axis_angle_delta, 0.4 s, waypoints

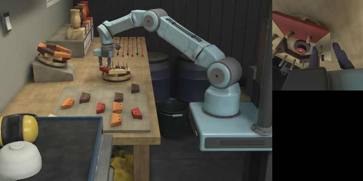R 576 -443 64, -2 -1 -100, 93 -38 -1, 38. Camera 429 1436 603, 0 -94 -34, -100 0 0

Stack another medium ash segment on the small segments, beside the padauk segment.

position: -0.3 0.3 3.3; rotation: -0.27 0.02 -0.96 0.9
